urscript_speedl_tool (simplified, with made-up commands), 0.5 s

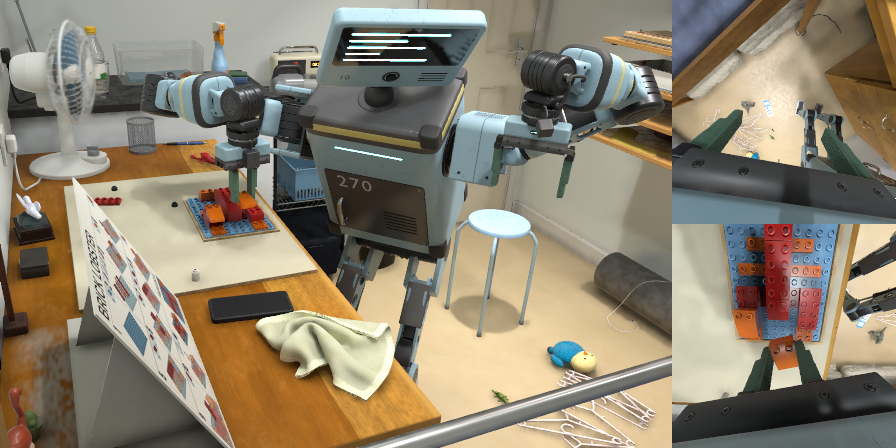R -182 546 1302, -1 100 -1, 79 2 61, 30. L 379 418 1107, 0 100 0, -91 0 41, 110. Base. Camera 645, 2 42 91, 100 -5 0

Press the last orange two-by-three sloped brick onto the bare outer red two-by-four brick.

right: speedl(in_tool([0.035, 0.071, 0.046, 0.00, 0.01, 0.43]), a=5)
right: rq_move(254)
left: speedl(in_tool([0.000, 0.000, 0.000, 0.00, 0.00, 0.00]), a=5)
left: rq_move(0)
set_base([0.000, 0.000, 0.000])
